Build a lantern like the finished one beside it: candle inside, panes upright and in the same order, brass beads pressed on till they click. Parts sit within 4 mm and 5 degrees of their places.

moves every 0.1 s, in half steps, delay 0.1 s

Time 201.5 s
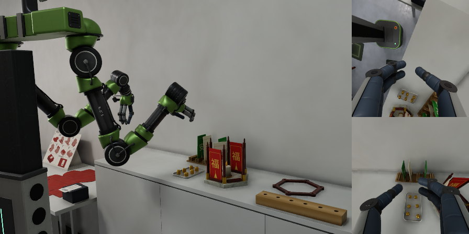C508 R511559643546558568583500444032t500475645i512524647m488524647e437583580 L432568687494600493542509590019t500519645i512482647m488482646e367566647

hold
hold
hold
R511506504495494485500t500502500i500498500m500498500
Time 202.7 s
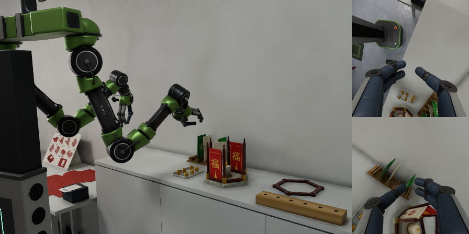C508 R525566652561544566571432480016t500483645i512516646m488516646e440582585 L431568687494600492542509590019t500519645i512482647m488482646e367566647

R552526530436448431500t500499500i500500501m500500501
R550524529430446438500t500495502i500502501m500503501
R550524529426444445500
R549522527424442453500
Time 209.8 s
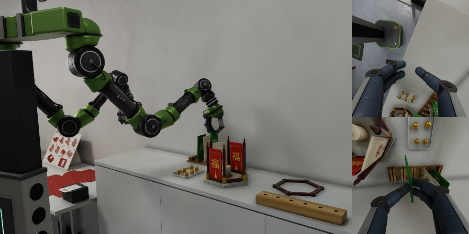C508 R543581654496596526415483550000t500493645i512508646m488508646e465564607 L431568687494600492542509590019t500519645i512482647m488482646e367566647

R415480421504406498500
R422482413506416488500
R429482403505436482500
R441492393501476484500
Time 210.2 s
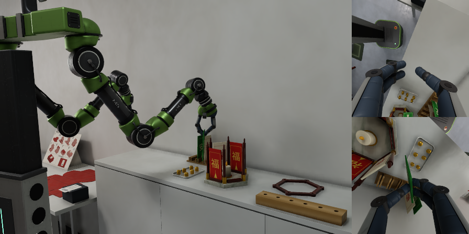C508 R530578640488596524401486505000t500493645i512508646m488508646e457573596 L432568688494600492542510590019t500519645i512482647m488482646e367566647

R455504393499514489500
R477514411501534497500
R500520436502538499500
R523524460503528501500
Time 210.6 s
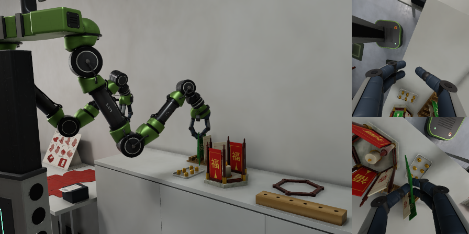C508 R525580625495597525402491515000t500493645i512508646m488508646e449578588 L431568687494600492542509590019t500519645i512482647m488482646e367566647

R537524475
R531518485
hold
Rt500514493i500487494m500487494 L495498498
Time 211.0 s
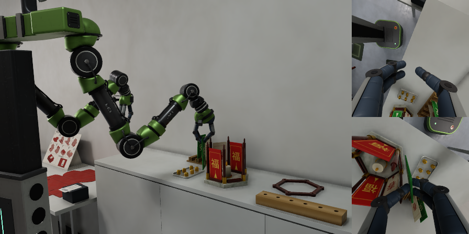C508 R531583622496596527403490522000t500493645i512508646m488508646e450578587 L432568688494600492542509590019t500519645i512482647m488482646e367566647

hold
hold
hold
hold
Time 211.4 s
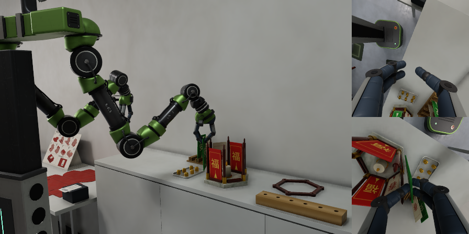C508 R531583622496596526403490522000t500493645i512508646m488508646e450578587 L431568687494600492542509590019t500519645i512482647m488482646e367566647

hold
R510496497
R520496495498500501500
R528498493
R528500493
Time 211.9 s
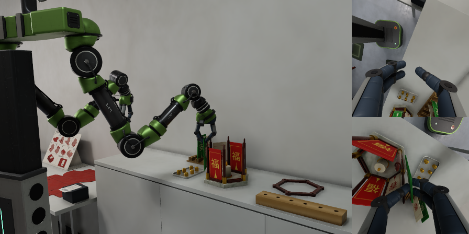C508 R533583622496596526403490522000t500493645i512508646m488508646e452577587 L431568687494600492542509590019t500519645i512482647m488482646e367566647

R520508495
R509516496
R501522497
R496526497
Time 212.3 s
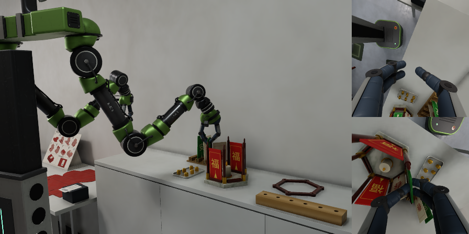C508 R536585621496597526403490522000t500493645i512508646m488508646e453577587 L431568687494600492542509590019t500519645i512482647m488482646e367566647

R497526499
R497526499
R497518499
hold
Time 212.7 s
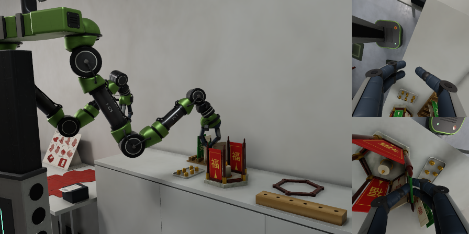C508 R536589621496597526403490522000t500493645i512508646m488508646e451578587 L431568687494600492542509590019t500519645i512482647m488482646e367566647

hold
hold
hold
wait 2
R495498498501502502500t500510496i500490495m500490495
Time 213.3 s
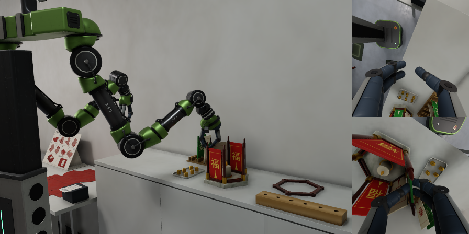C508 R536590621496597526403490522000t500493645i512508646m488508646e450578586 L431568687494600492542509590019t500519645i512482647m488482646e367566647

R495500498502502504500t500507498i500493497m500492497
R495500498502502504500t500505498i500494497m500494497
R495500498t500504499i500496498m500495498
R495502498m500496498
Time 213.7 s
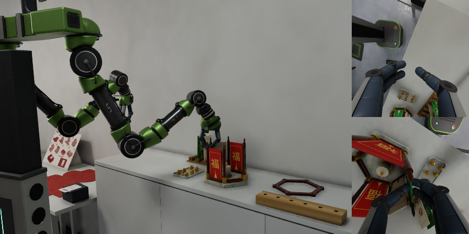C508 R536591621494596526403488523000t500492645i512508646m488508646e451578586 L431568687494600492542509590019t500519645i512482647m488482646e367566647

R495504498t500503499i500497499
R496504500
R496504500t500503499i500498499m500497499
hold
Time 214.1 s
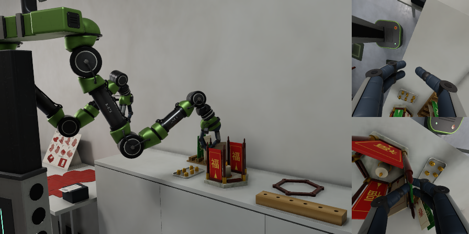C508 R536591621494596526403488523000t500491646i512509646m488509646e450578586 L431568687494600492542509590019t500519645i512482647m488482646e367566647

Rt500502499
Rm500497499
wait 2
Rt500499500i500501500m500501500
hold
Rt500499500i500501500
Rt500499500i500501500m500501500
R497498499
Rt500499500i500501500m500501500
Ri500501500m500501500
Rt500499500
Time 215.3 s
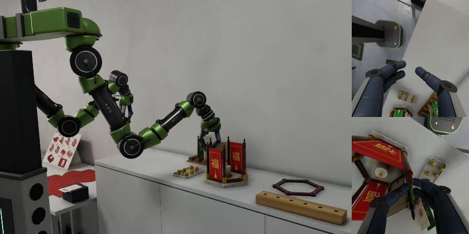C508 R536592621494596526403488523007t500488646i512512646m488512647e450578586 L431568687494600492542509590019t500519645i512482647m488482646e367566647

Ri500501500m500501500
Rt500499500
Ri500501500m500501500
Rt500499500
Ri500501500m500501500
Rt500499500
Rt500492500i500507501m500506500
Rm500506500
Ri500505500
hold
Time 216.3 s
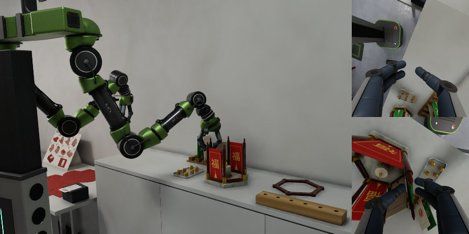C508 R536592621494596526403488523020t500481646i512518647m488517647e450578586 L431568687494600492542509590019t500519645i512482647m488482646e367566647

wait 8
R496474497t500503499i500499499m500498499
R497448499t500508497i500495498m500494498
R497428499501496502500t500503499i500499500m500498500
R500422504499490503500t500507498i500495499m500495499
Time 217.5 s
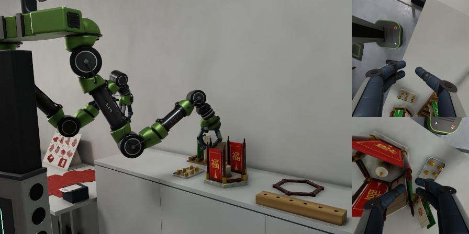C508 R536589621494596526403488523017t500483645i512517646m488517646e451577587 L431568687494600492542509590019t500519645i512482647m488482646e367566647

R504424518497470508500t500511496i500491497m500491497
R510430535494456514500t500499501i500500501m500499500
R513444563494462519500t500494503m500504502
R512460590492484520500
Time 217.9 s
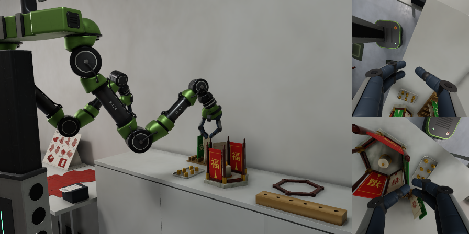C508 R537576624485596523402483507006t500489643i512513645m488511645e464570591 L431568687494600492542509590019t500519645i512482647m488482646e367566647

R503484621488520517500
R492502644486552511500
R482514660483568502500t500499500
R476520665482570491500
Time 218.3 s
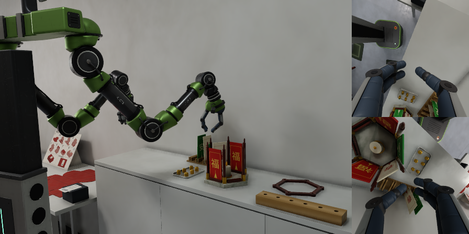C508 R538574644478596519405474520015t500484646i512516646m488515647e469562605 L432568687494600492542509590019t500519645i512482647m488482646e366566647

R471522665480564481500
R470524663481556474500
R469524662483548470500
R469524653489540468500
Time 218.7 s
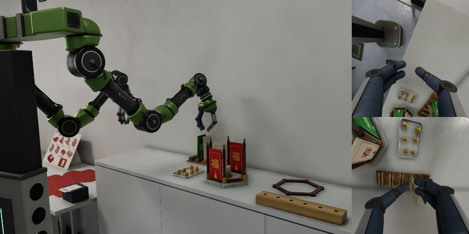C508 R535578671493599513417487554016t500483645i512516646m488516647e464555622 L431568688494600492542509590019t500519645i512482647m488482646e367566647

R472524627492530475500
R477524595496522482500
R483518557
hold
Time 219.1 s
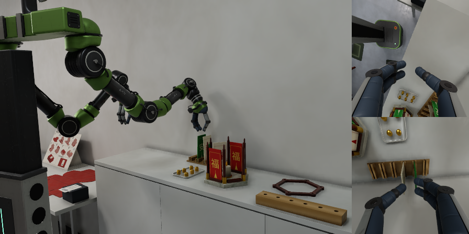C508 R532582691508599508426500568016t500483645i512516646m488516647e461547634 L431568688494600492542509590019t500519645i512482647m488482646e367566647

hold
hold
hold
hold
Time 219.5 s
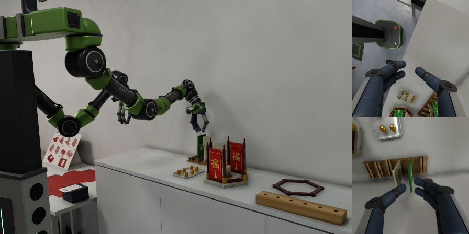C508 R531583693509599508427501569016t500483645i512516646m488516647e461547634 L431568687494600492542509590019t500519645i512482647m488482646e367566647

hold
R501520502501500502500
R506542504
R506554504
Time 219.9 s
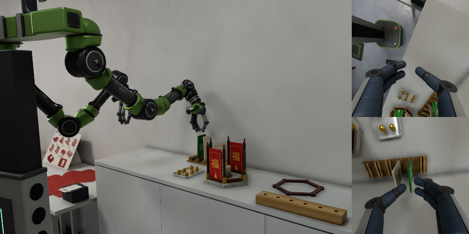C508 R532585693508599508427501569016t500483645i512516646m488516647e461546634 L431568688494600492542509590019t500519645i512482647m488482646e367566647

R504548503
R501532502
hold
hold
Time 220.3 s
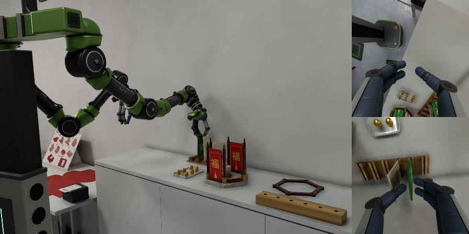C508 R533593694508599508427500569016t500483645i512516646m488516647e461546634 L431568687494600492542509590019t500519645i512482647m488482646e367566647

hold
hold
Rt500505500i500495500m500495500
hold
Rt500505500i500495500m500494500
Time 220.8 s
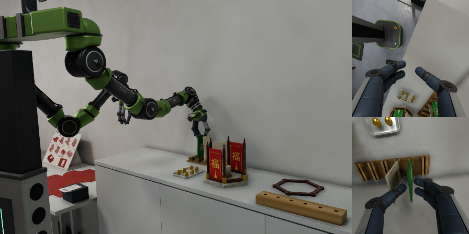C508 R533593694508599508427500569014t500484645i512515647m488515647e461546634 L431568687494600492542509590019t500519645i512482647m488482646e367566647

Rt500505500i500495500m500494500
Rt500505500i500495500m500494500
Rt500505500i500495500m500494500
Rt500502499i500499499m500498499
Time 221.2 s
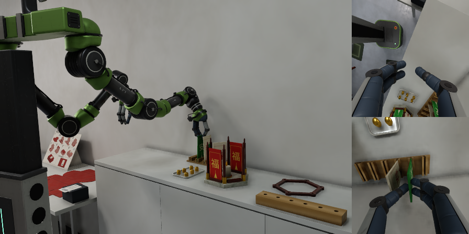C508 R533593694508599508427500569001t500490646i512508647m488508648e461546634 L431568687494600492542509590019t500519645i512482647m488482646e367566647

Rt500508496i500495497m500494496
R496492497t500514493i500490495m500489494
R496480497t500517491i500487494m500486493
R496464497
R496450497
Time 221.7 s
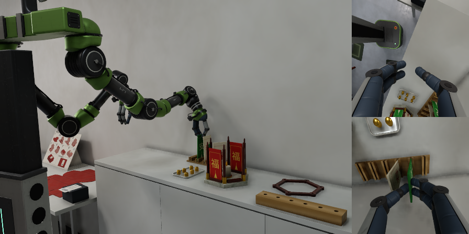C508 R533591694508599508427500569000t500492645i512508646m488507647e461546634 L431568688494600492542509590019t500519645i512482647m488482646e367566647

R496452497m500486494
R495466498
hold
hold
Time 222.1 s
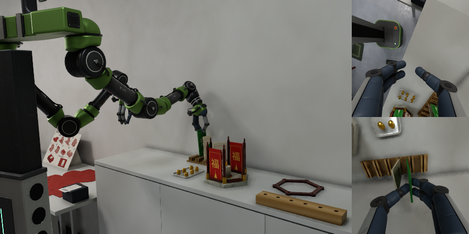C508 R533585694508599508427500569000t500492644i512508646m488508647e462545635 L431568687494600492542509590019t500519645i512482647m488482646e367566647

hold
hold
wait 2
R498470492503500501500
R501440488505500506500
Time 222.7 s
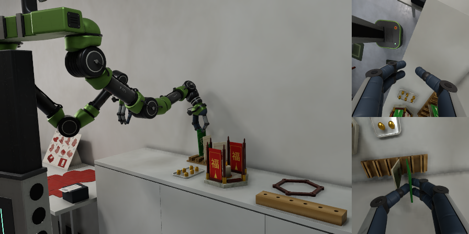C508 R533585694508599508427500569000t500492644i512508646m488508647e462545635 L431568687494600492542509590019t500519645i512482647m488482646e367566647

R505400487514486520500
R508376485520472532500
R519368480520462532500
R533370471516460523500t500514493m500485493
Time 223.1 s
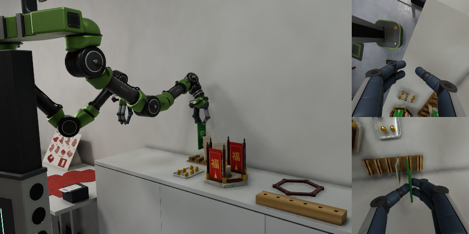C508 R534570693496599516423486562000t500492644i512508646m488508647e468540633 L431568688494600492542509590019t500519645i512482647m488482646e367566647

R550378456506470508500
R565384442502480499500
R579400424510494506500
R591418407524502522500
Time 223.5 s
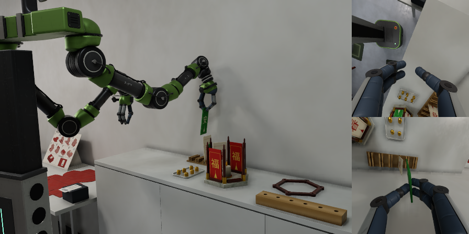C508 R542551686487597519415479548000t500492645i512508646m488507647e478530631 L431568687494600492542509590019t500519645i512482647m488482646e367566647

R597448397537506540500
R599474397544510550500
R592498405541522551500
R583512415533528544500
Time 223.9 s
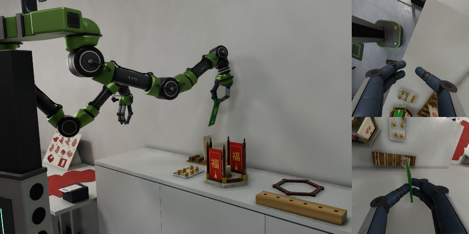C508 R556543673471589534421457545000t500492645i512508646m488507647e490521620 L431568688494600492542509590019t500519645i512482647m488482646e367566647

R572528425525510519500
R565540433520484490500
R553546445509458463500
R544546454494446445500
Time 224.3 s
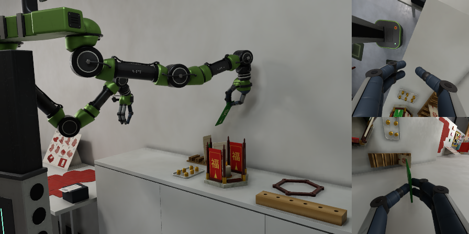C508 R571548659460577550430440538000t500492645i512508646m488507647e500509606 L431568687494600492542509590019t500519645i512482647m488482646e366566647

R542546458478446435500
R544548454470450433500
R556554437468452433500
R567560419471450436500
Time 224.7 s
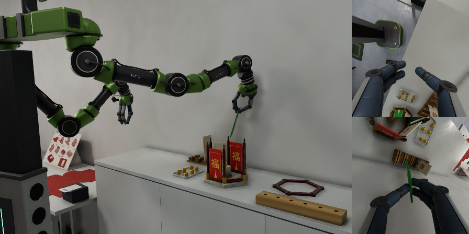C508 R579556651478593531406471517000t500492645i512508646m488507647e496524606 L431568688494600492542509590019t500519645i512482647m488482646e366566647

R567560405481454447500
R557556397488460461500
R535554385490478480500
R512554374488498494500
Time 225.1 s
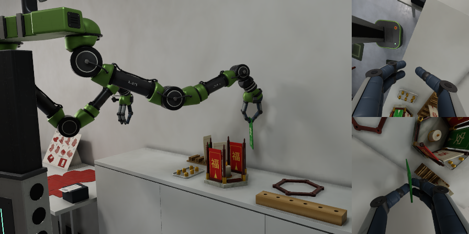C508 R589565638497598517400498497000t500492645i512508646m488507647e494533601 L431568688494600492542509590019t500519645i512482647m488482646e366566647

R489554367489524505500
R474554373491542513500
R463548400497548517500
R456540432503542514500
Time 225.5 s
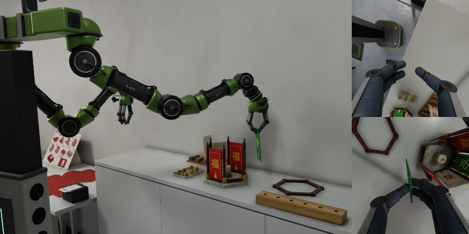C508 R589576615497599512400496507000t500492645i512508646m488507647e491543591 L431568687494600492542509590019t500519645i512482647m488482646e366566647

R450532466504528509500
R449526491
R459516502
R475508503
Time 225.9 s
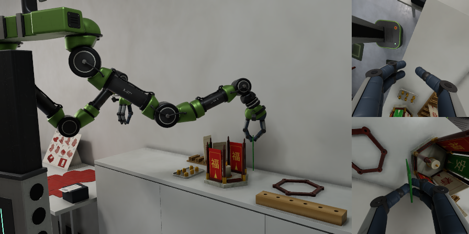C508 R582581610494599514403491522000t500492645i512508646m488507647e486550589 L431568687494600492542509590019t500519645i512482647m488482646e366566647

hold
hold
hold
hold
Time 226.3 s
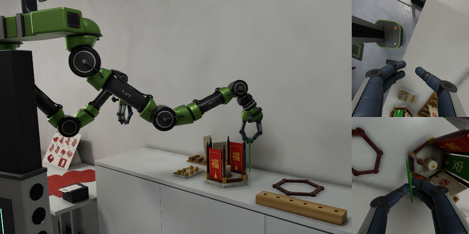C508 R580582610494599514403491522000t500492645i512508646m488507647e485551589 L431568688494600492542509590019t500519645i512482647m488482646e366566647

hold
hold
R484496503498500501500
R470498508
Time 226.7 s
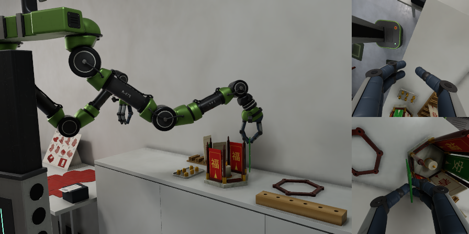C508 R580582610494599514403491522000t500492645i512508646m488507647e485551589 L431568687494600492542509590019t500519645i512482647m488482646e366566647

R462500509
R461502508499500503500
R473508504
R485516501
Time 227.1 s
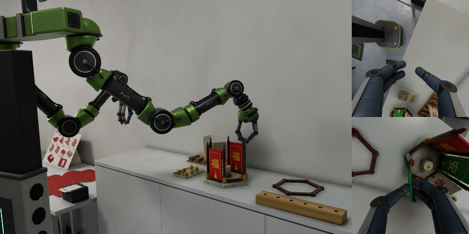C508 R575583612493599513403490522000t500492645i512508646m488507647e482555590 L431568688494600492542509590019t500519645i512482647m488482646e366566647

R493524499
R496526497
R496526497t500513494i500487494
R496524497
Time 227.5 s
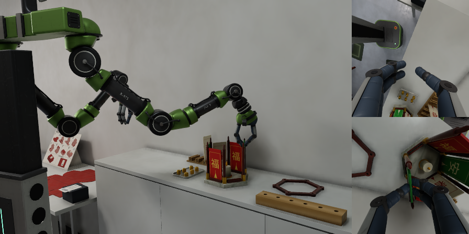C508 R574587612492599513403490522000t500492645i512508646m488507647e481556589 L431568687494600492542509590019t500519645i512482647m488482646e366566647

R495516498
hold
hold
R497498499
